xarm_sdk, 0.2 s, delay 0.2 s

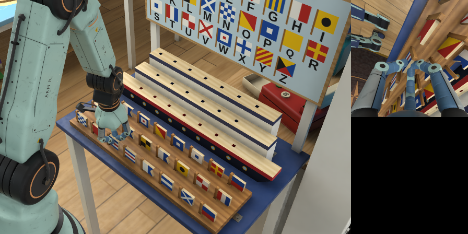R 292 102 823, 8 5 -100, 100 0 8, 3, tips 0 -12 145, 5 7 144, -6 7 144. Base. Camera -236 -592 1733, 55 47 -69, 67 -74 2
arm.set_servo_cartesian([292.4, 102.4, 822.6, 175.7, -3.0, 90.2])
arm.set_gripper_position(20)
arm.move_thumb(0.0, -11.8, 145.2)
arm.move_index(5.3, 6.7, 143.8)
arm.move_middle(-5.5, 6.7, 143.9)
base.move(0.0, 0.0, 0.0)

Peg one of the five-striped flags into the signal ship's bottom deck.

arm.set_servo_cartesian([293.8, 101.6, 851.4, 175.5, -3.0, 90.1])
arm.set_gripper_position(0)
arm.move_thumb(0.0, 3.2, 137.1)
arm.move_index(-8.3, -4.6, 134.0)
arm.move_middle(7.7, -4.5, 133.9)
